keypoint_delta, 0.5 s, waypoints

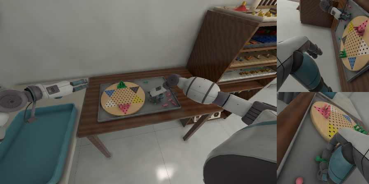R 134 678 534, -1 100 1, -100 -1 3, 0, tips 24 43 133, 27 71 135, 9 56 79. L -373 419 423, -11 66 75, -92 22 -32, 119, tips 21 14 152, 30 -130 154, 6 -130 154. Base. Camera 685, 0 72 69, 100 0 0

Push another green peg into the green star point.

R500500500500500500500500500t501508496i502491495m500500500 L500501501500501499499501501t500500500i500500500m500500500 B500500500
